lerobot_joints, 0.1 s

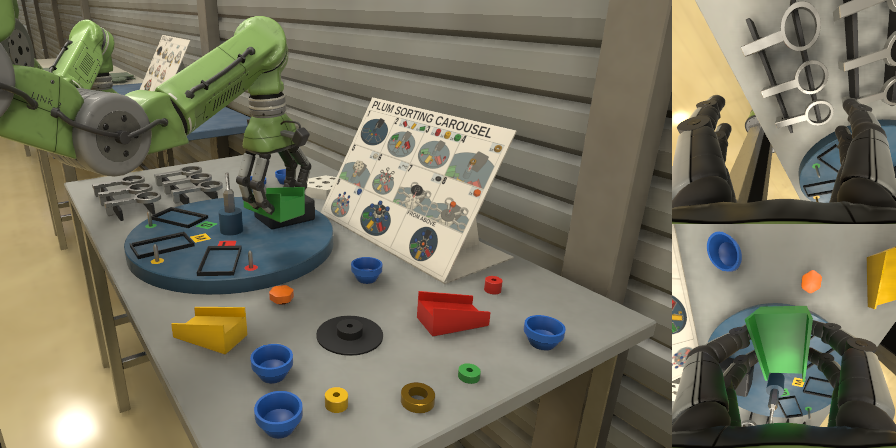R joints -23 -27 75 62 127 137 -43, 437 -49 162, 6 0 -100, -97 -24 -5, 50, tips 18 -34 146, 18 31 146, -18 32 146, -18 -34 146. L joints 61 -17 55 76 117 152 -144, 265 524 142, 0 -1 -100, 94 -34 0, 126, tips 18 74 147, 18 -74 147, -18 -74 147, -18 74 147. Torso joints 788. Base. Camera 54 -868 489, 48 79 -39, 85 -52 0
{"right_j1.pos": -23.4, "right_j2.pos": -27.0, "right_j3.pos": 75.5, "right_j4.pos": 62.1, "right_j5.pos": 126.5, "right_j6.pos": 137.5, "right_j7.pos": -43.2, "right_grip.pos": 40, "right_thumb_x.pos": 18.4, "right_thumb_y.pos": -34.4, "right_thumb_z.pos": 146.0, "right_index_x.pos": 18.4, "right_index_y.pos": 31.4, "right_index_z.pos": 146.2, "right_middle_x.pos": -18.4, "right_middle_y.pos": 32.0, "right_middle_z.pos": 146.2, "right_ring_x.pos": -18.4, "right_ring_y.pos": -33.7, "right_ring_z.pos": 146.4, "left_j1.pos": 60.7, "left_j2.pos": -17.3, "left_j3.pos": 55.1, "left_j4.pos": 76.4, "left_j5.pos": 116.7, "left_j6.pos": 152.0, "left_j7.pos": -144.1, "left_grip.pos": 100, "left_thumb_x.pos": 18.4, "left_thumb_y.pos": 74.0, "left_thumb_z.pos": 146.6, "left_index_x.pos": 18.4, "left_index_y.pos": -74.1, "left_index_z.pos": 146.5, "left_middle_x.pos": -18.4, "left_middle_y.pos": -74.1, "left_middle_z.pos": 146.5, "left_ring_x.pos": -18.4, "left_ring_y.pos": 74.1, "left_ring_z.pos": 146.5, "t1.pos": 788.0, "forward.pos": 0.0, "left.pos": 0.0, "turn_left.pos": 0.0}

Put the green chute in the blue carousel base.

{"right_j1.pos": -33.8, "right_j2.pos": -26.7, "right_j3.pos": 74.7, "right_j4.pos": 63.6, "right_j5.pos": 125.3, "right_j6.pos": 139.0, "right_j7.pos": -37.5, "right_grip.pos": 28, "right_thumb_x.pos": 18.4, "right_thumb_y.pos": -14.4, "right_thumb_z.pos": 140.9, "right_index_x.pos": 18.4, "right_index_y.pos": -1.6, "right_index_z.pos": 134.1, "right_middle_x.pos": -18.4, "right_middle_y.pos": -2.0, "right_middle_z.pos": 134.2, "right_ring_x.pos": -18.4, "right_ring_y.pos": 2.3, "right_ring_z.pos": 133.4, "left_j1.pos": 60.6, "left_j2.pos": -17.2, "left_j3.pos": 55.0, "left_j4.pos": 76.4, "left_j5.pos": 116.8, "left_j6.pos": 152.0, "left_j7.pos": -144.0, "left_grip.pos": 100, "left_thumb_x.pos": 18.4, "left_thumb_y.pos": 74.0, "left_thumb_z.pos": 146.6, "left_index_x.pos": 18.4, "left_index_y.pos": -74.1, "left_index_z.pos": 146.5, "left_middle_x.pos": -18.4, "left_middle_y.pos": -74.1, "left_middle_z.pos": 146.5, "left_ring_x.pos": -18.4, "left_ring_y.pos": 74.1, "left_ring_z.pos": 146.5, "t1.pos": 788.0, "forward.pos": 0.0, "left.pos": 0.0, "turn_left.pos": 0.0}
